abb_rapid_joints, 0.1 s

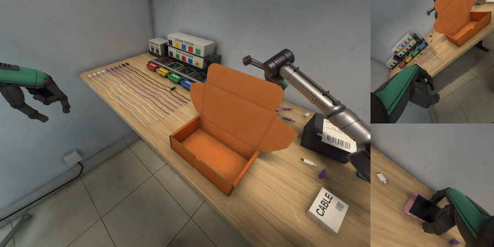R joints 78 35 -51 66 26 -84 64, 718 -341 827, 2 -2 -100, 72 -70 3, 59, tips 15 10 124, 23 82 126, 6 86 125, -10 41 56, -22 41 51. L joints 37 59 10 113 89 -98 -21, 468 329 960, 0 -1 -100, -67 74 -1, 18, tips 15 -24 124, 15 -71 126, 6 -43 74, -10 -41 66, -22 -39 60. Torso joints 155. Base. Head 0 31. Camera 195 0 1196, 71 0 -71, 0 -100 0
T_ROB_R: MoveAbsJ [78.1,34.5,-50.8,65.9,25.7,-83.9,63.7], vmax, fine, tool0;
T_ROB_R: g_MoveTo 59.3;
T_ROB_R: Set_thumb [15.0,9.7,124.3];
T_ROB_R: Set_index [23.3,82.4,125.7];
T_ROB_R: Set_middle [6.3,85.6,125.1];
T_ROB_R: Set_ring [-10.2,41.3,56.4];
T_ROB_R: Set_little [-21.8,41.5,50.7];
T_ROB_L: MoveAbsJ [37.5,58.6,10.5,112.6,88.5,-98.2,-20.6], vmax, fine, tool0;
T_ROB_L: g_MoveTo 17.9;
T_ROB_L: Set_thumb [14.6,-24.0,124.3];
T_ROB_L: Set_index [15.0,-70.6,125.9];
T_ROB_L: Set_middle [6.3,-43.1,73.7];
T_ROB_L: Set_ring [-10.0,-40.6,65.8];
T_ROB_L: Set_little [-21.6,-38.9,59.6];
Set_torso [155.1];
Set_base [0.0,0.0,0.0];
Set_head [0.1,31.0];

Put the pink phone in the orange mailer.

T_ROB_R: MoveAbsJ [79.2,34.9,-50.1,67.0,26.1,-85.9,62.9], vmax, fine, tool0;
T_ROB_R: g_MoveTo 44.3;
T_ROB_R: Set_thumb [16.0,24.5,123.3];
T_ROB_R: Set_index [23.3,74.2,124.6];
T_ROB_R: Set_middle [6.3,76.4,124.1];
T_ROB_R: Set_ring [-10.6,42.1,56.0];
T_ROB_R: Set_little [-21.3,41.1,50.8];
T_ROB_L: MoveAbsJ [37.3,58.5,10.7,112.7,88.6,-98.2,-20.6], vmax, fine, tool0;
T_ROB_L: g_MoveTo 18.0;
T_ROB_L: Set_thumb [14.7,-23.7,124.3];
T_ROB_L: Set_index [14.8,-70.2,125.8];
T_ROB_L: Set_middle [6.3,-43.2,73.9];
T_ROB_L: Set_ring [-10.0,-40.6,65.4];
T_ROB_L: Set_little [-21.4,-38.8,59.6];
Set_base [0.1,0.0,0.0];
